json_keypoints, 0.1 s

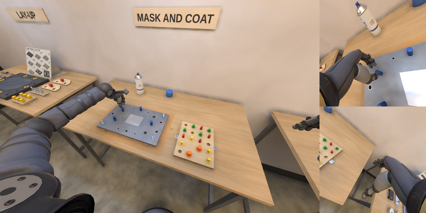R 460 -370 278, 0 0 -100, 100 0 0, 96, tips 15 -12 123, 21 106 124, 4 106 125, -13 107 122, -28 104 102. L 623 470 77, 0 0 -100, -96 -29 0, 22, tips 15 -28 124, 23 -65 125, 6 -65 125, -10 -41 61, -22 -40 56. Base. Head 18 41. Camera 129 26 593, 72 23 -66, 31 -95 0
{"right": {"points": [459.6, -370.4, 397.9, 401.6, -370.4, 277.9, 517.6, -370.4, 277.8], "thumb": [15.0, -12.0, 123.1], "index": [21.1, 105.6, 124.2], "middle": [4.0, 106.3, 125.3], "ring": [-12.5, 106.7, 121.6], "little": [-28.1, 104.4, 102.2]}, "left": {"points": [623.4, 470.5, 197.3, 603.1, 464.2, 77.3, 643.4, 476.4, 77.3], "thumb": [14.9, -28.0, 124.3], "index": [23.4, -64.8, 125.4], "middle": [5.8, -65.5, 125.3], "ring": [-9.7, -41.2, 60.9], "little": [-21.6, -39.9, 56.1]}, "base": [0.0, 0.0, 0.000], "head": [0.311, 0.721]}

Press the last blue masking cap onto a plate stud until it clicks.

{"right": {"points": [460.3, -370.4, 397.5, 402.3, -370.4, 277.6, 518.3, -370.4, 277.5]}, "left": {"points": [634.7, 475.1, 193.2, 614.2, 468.8, 73.2, 654.7, 481.0, 73.1], "thumb": [15.1, -28.6, 124.4], "index": [23.4, -65.8, 125.2], "middle": [5.8, -65.3, 125.2], "ring": [-9.7, -41.1, 62.6], "little": [-21.9, -40.4, 57.4]}, "base": [0.0, 0.0, -0.001]}
